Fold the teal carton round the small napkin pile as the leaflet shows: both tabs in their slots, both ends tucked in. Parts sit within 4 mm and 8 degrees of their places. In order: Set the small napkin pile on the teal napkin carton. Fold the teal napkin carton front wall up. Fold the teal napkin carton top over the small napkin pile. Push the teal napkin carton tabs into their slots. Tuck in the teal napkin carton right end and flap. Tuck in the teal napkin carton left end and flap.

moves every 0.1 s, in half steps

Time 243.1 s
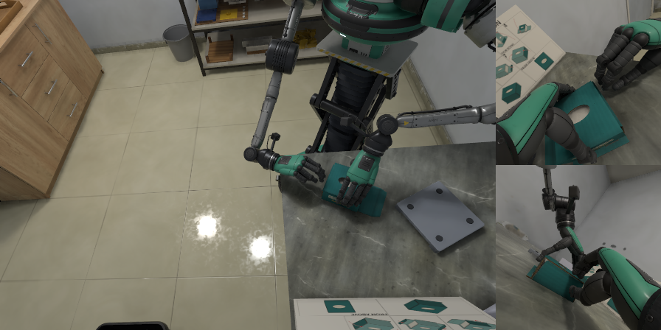C555 R529694363572555457549417474020t515529624i523565625m506564626r490540566l479539559e510642447 L552697356485599501548507587096t513519619i520389622m503392625r487392621l472393601e653627369

R488496493503504508500e493538540
R509494499503500505500e495538544
R523492506503498501500e494534542
R534494511503496498500e496532538
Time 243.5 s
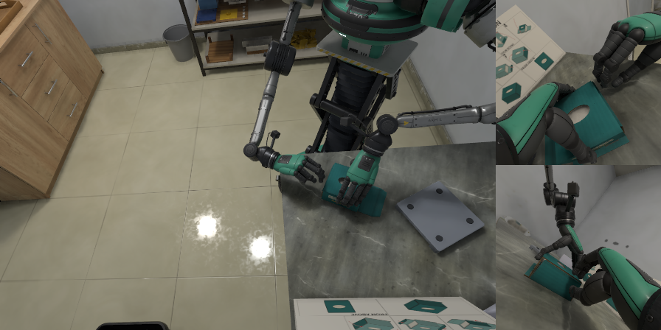C555 R530693363569559459552420472020t515529624i523565625m506564626r490540566l479539559e508649456 L552697356485599501548507587096t513519619i520389622m503392625r487392621l472393601e653627369

R532492513502494496500e500522529
R524494511e499514520
R510500505e498506511
Re499502503
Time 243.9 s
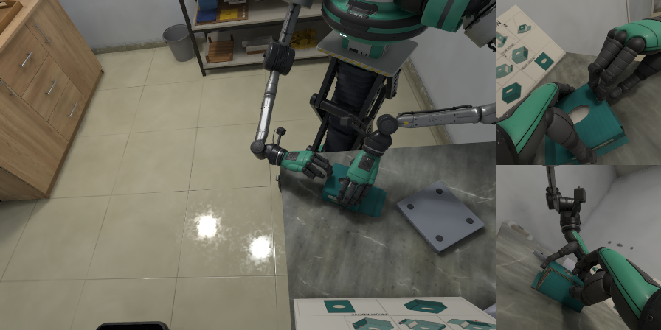C555 R536692365571559461552419472020t515529624i523565625m506564626r490540566l479539559e508653461 L552697356485599501548507587096t513519619i520389622m503392625r487392621l472393601e653627369

R499500498
R499500498
hold
R501500497
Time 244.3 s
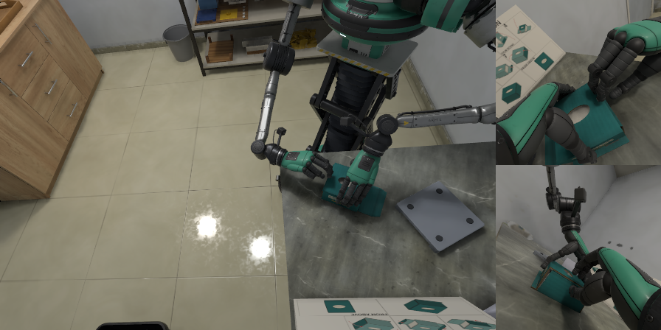C555 R536692365571559461552419472020t515529624i523565625m506564626r490540566l479539559e508653461 L552697356485599501548507587096t513519619i520389622m503392625r487392621l472393601e653627369

R504500495
R507500493501498502500
R509500492
R510500493
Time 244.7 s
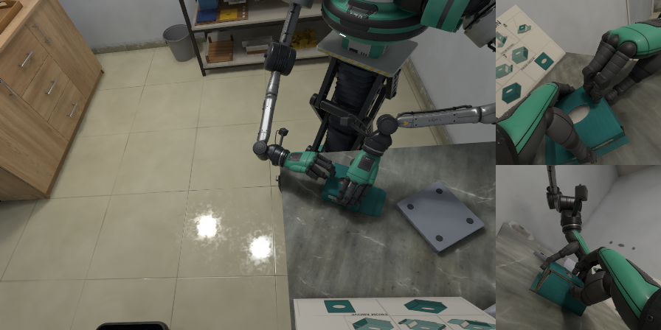C555 R538691364571559462553420472021t515529624i523565625m506564626r490540566l479539559e509653460 L552697356485599501548507587096t513519619i520389622m503392625r487392621l472393601e653627369

R508500495
R507500493501502502500
R509500492
R510502493
